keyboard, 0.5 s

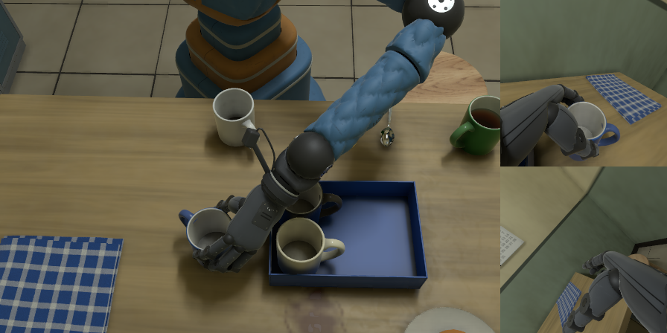R -529 684 812, 51 8 -86, -86 11 -50, 96, tips 17 -13 122, 29 106 124, 6 107 125, -18 107 121. L -107 830 353, -67 72 16, 22 -1 98, 71, tips 15 -4 124, 28 -91 125, 6 -92 125, -16 -88 121. Camera 1667, -4 86 50, 100 5 0

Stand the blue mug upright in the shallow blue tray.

L> d13 r54 w1 x15
